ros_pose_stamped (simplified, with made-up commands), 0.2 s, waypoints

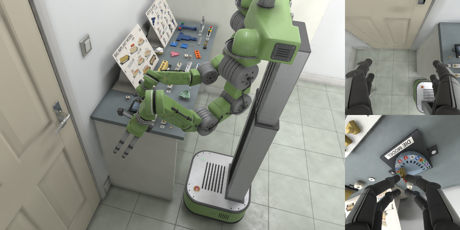R 586 -24 66, 42 -27 -87, 55 84 1, 8, tips 18 -12 146, 18 13 146, -18 12 147, -18 -12 146. L 443 460 298, 46 0 -89, 0 -100 0, 126, tips 18 74 147, 18 -74 147, -18 -74 147, -18 74 147. Base. Camera 134 1037 1085, 16 -68 -71, -97 -26 3
right_pose: {position: {x: 0.5856, y: -0.0239, z: 0.0662}, orientation: {x: 0.278, y: 0.925, z: -0.071, w: 0.249}}
right_gripper: {position: 0.0084}
right_thumb: {thumb_x: 0.0181, thumb_y: -0.0116, thumb_z: 0.1462}
right_index: {index_x: 0.0184, index_y: 0.0128, index_z: 0.1462}
right_middle: {middle_x: -0.0184, middle_y: 0.0116, middle_z: 0.1466}
right_ring: {ring_x: -0.0184, ring_y: -0.0121, ring_z: 0.1461}
left_pose: {position: {x: 0.4428, y: 0.4596, z: 0.2984}, orientation: {x: 0.971, y: -0.001, z: 0.237, w: 0.001}}
left_gripper: {position: 0.1261}
left_thumb: {thumb_x: 0.0184, thumb_y: 0.0740, thumb_z: 0.1466}
left_index: {index_x: 0.0184, index_y: -0.0741, index_z: 0.1465}
left_middle: {middle_x: -0.0184, middle_y: -0.0741, middle_z: 0.1465}
left_ring: {ring_x: -0.0184, ring_y: 0.0741, ring_z: 0.1465}
base: {forward: 0.0000, left: 0.0000, turn_left: 0.000}

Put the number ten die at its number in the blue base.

right_pose: {position: {x: 0.5858, y: -0.0237, z: 0.0685}, orientation: {x: 0.277, y: 0.925, z: -0.073, w: 0.248}}
right_gripper: {position: 0.0017}
right_thumb: {thumb_x: 0.0181, thumb_y: -0.0077, thumb_z: 0.1462}
right_index: {index_x: 0.0184, index_y: 0.0089, index_z: 0.1462}
right_middle: {middle_x: -0.0184, middle_y: 0.0067, middle_z: 0.1466}
right_ring: {ring_x: -0.0184, ring_y: -0.0082, ring_z: 0.1461}
left_pose: {position: {x: 0.4430, y: 0.4598, z: 0.2980}, orientation: {x: 0.971, y: -0.001, z: 0.237, w: 0.001}}
base: {forward: 0.0001, left: 0.0001, turn_left: 0.000}
